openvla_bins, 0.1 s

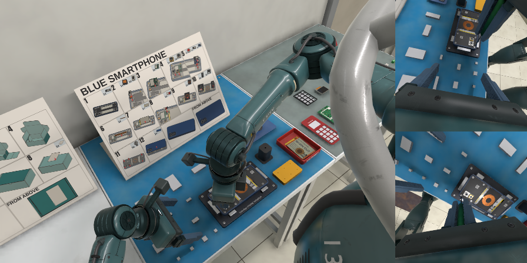R 67 169 696, 6 67 74, 15 -74 65, 12. L -34 214 695, 57 20 79, 58 58 -57, 100. Base. Camera 1525, -7 -66 -75

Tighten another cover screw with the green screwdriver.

128 128 129 126 102 101 0 128 128 128 128 128 128 231 128 128 128
